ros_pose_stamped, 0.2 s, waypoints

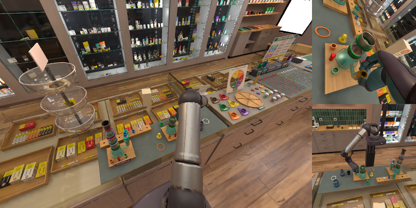R 535 -334 113, 1 -1 -100, 61 80 0, 17, tips 14 30 124, 24 61 125, 6 62 126, -11 43 56, -22 42 51. Base. Camera 20 117 865, 68 -31 -67, -41 -91 0
pose: {position: {x: 0.5346, y: -0.3341, z: 0.1133}, orientation: {x: 0.320, y: 0.947, z: -0.002, w: 0.006}}
gripper: {position: 0.0171}
thumb: {thumb_x: 0.0143, thumb_y: 0.0298, thumb_z: 0.1241}
index: {index_x: 0.0238, index_y: 0.0613, index_z: 0.1254}
middle: {middle_x: 0.0065, middle_y: 0.0625, middle_z: 0.1258}
ring: {ring_x: -0.0105, ring_y: 0.0430, ring_z: 0.0565}
little: {little_x: -0.0219, little_y: 0.0416, little_z: 0.0508}
base: {forward: 0.0000, left: 0.0000, turn_left: 0.000}

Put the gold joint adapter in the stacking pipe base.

pose: {position: {x: 0.5344, y: -0.3342, z: 0.1121}, orientation: {x: 0.320, y: 0.947, z: -0.002, w: 0.002}}
gripper: {position: 0.0239}
thumb: {thumb_x: 0.0143, thumb_y: 0.0250, thumb_z: 0.1244}
index: {index_x: 0.0239, index_y: 0.0656, index_z: 0.1256}
middle: {middle_x: 0.0065, middle_y: 0.0668, middle_z: 0.1260}
ring: {ring_x: -0.0099, ring_y: 0.0425, ring_z: 0.0558}
little: {little_x: -0.0215, little_y: 0.0416, little_z: 0.0507}
base: {forward: -0.0001, left: 0.0002, turn_left: 0.000}
